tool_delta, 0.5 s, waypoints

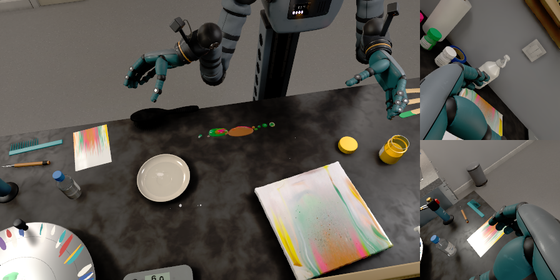R -206 611 574, -49 54 -68, -77 9 63, 84, tips 15 -3 124, 21 96 125, 4 96 125, -12 97 122, -27 96 106. L 355 586 506, -69 12 -71, -72 -9 68, 96, tips 15 12 123, 21 -106 124, 4 -106 125, -13 -107 122, -28 -104 102. Camera 841, -4 83 56, 100 5 0

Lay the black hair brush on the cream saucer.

R416535507448474527500i500501501m500500500r500500500l500502500 L500500500500500500500
